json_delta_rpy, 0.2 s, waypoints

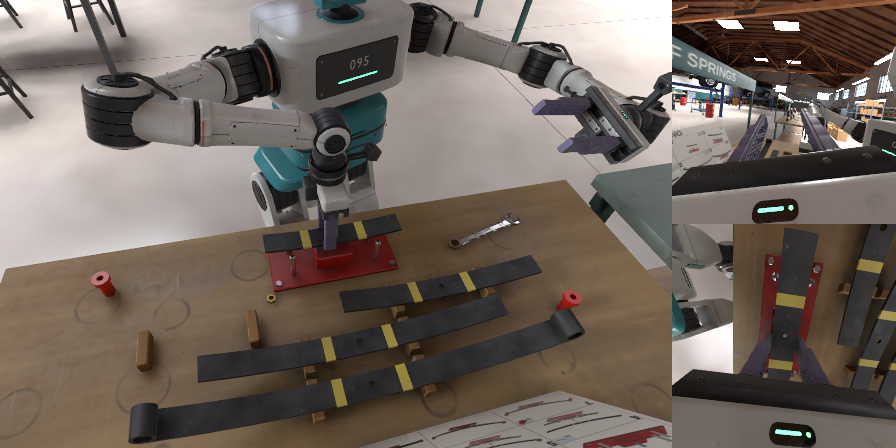R 339 -193 93, 0 0 -100, 95 -32 0, 44. L 546 82 392, -13 -96 25, -94 20 28, 62. Base. Camera 795 -484 743, -54 37 -75, 54 84 3

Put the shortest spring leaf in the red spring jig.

{"right": {"position": {"x": -0.4, "y": 0.9, "z": -4.0}, "grip": 0.27}, "left": {"position": {"x": -0.3, "y": 0.2, "z": 0.2}}}
